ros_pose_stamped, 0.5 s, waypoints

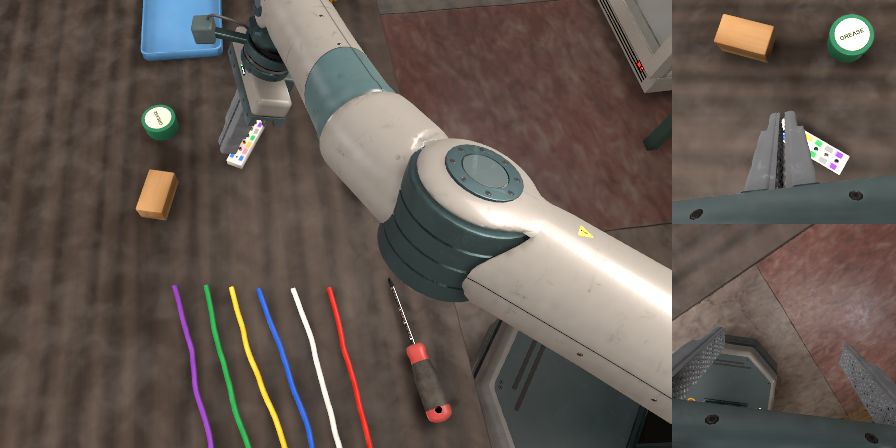R 633 -243 271, 0 0 -100, 0 -100 0, 128. L 855 134 54, 29 32 -90, 74 -67 0, 4. Camera 505 429 705, 20 -37 -91, -85 -52 3
right_pose: {position: {x: 0.6326, y: -0.2425, z: 0.2706}, orientation: {x: -1.000, y: 0.000, z: 0.001, w: 0.000}}
right_gripper: {position: 0.1280}
left_pose: {position: {x: 0.8549, y: 0.1340, z: 0.0541}, orientation: {x: -0.893, y: -0.394, z: -0.199, w: 0.089}}
left_gripper: {position: 0.0037}

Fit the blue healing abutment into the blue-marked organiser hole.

left_pose: {position: {x: 0.8542, y: 0.1348, z: 0.0385}, orientation: {x: -0.893, y: -0.394, z: -0.199, w: 0.089}}
left_gripper: {position: 0.0000}
